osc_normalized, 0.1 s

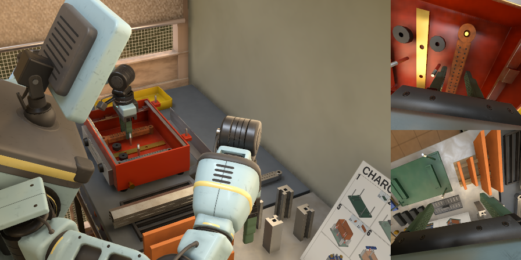R 477 -318 242, 0 0 -100, 0 100 0, 110. L 417 405 52, 0 0 -100, -9 100 0, 42. Base. Camera 107 -1007 943, 32 79 -53, 93 -37 0

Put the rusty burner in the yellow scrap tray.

[0.000, 0.000, 0.000, 0.000, 0.000, 0.000, -1.00, 0.000, -0.002, -0.003, 0.000, 0.000, 0.000, 0.23, 0.000, 0.000, 0.000]
